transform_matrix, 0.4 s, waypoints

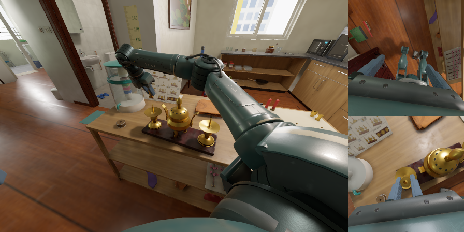R 619 -293 263, 15 -45 -88, -95 -31 0, 23. L 314 160 355, 0 0 -100, 0 -100 0, 110. Base. Head -37 36. Camera 99 -52 518, 65 -49 -59, -60 -80 0
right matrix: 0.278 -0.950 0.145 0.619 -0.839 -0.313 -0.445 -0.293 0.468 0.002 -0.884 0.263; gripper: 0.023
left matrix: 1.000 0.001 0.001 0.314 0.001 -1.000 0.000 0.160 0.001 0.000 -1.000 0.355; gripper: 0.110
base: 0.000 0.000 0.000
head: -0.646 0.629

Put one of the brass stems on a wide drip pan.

right matrix: 0.282 -0.947 0.154 0.628 -0.837 -0.321 -0.444 -0.277 0.470 -0.004 -0.883 0.228; gripper: 0.017
left matrix: 1.000 0.001 0.000 0.314 0.001 -1.000 -0.001 0.160 0.000 0.001 -1.000 0.355
head: -0.644 0.629
